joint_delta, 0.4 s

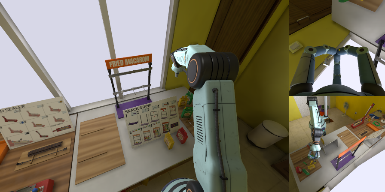R joints 22 35 71 -29 34 -79, 669 -346 1166, 46 -50 -73, 34 86 -37, 1, tips 0 -10 133, 7 5 132, -7 4 132. Torso joints 318. Base. Camera 47 181 1578, 70 -26 -66, -35 -94 0

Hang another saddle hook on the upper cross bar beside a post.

R435463493697633362499t500504498i500497500m502495497 B500500500
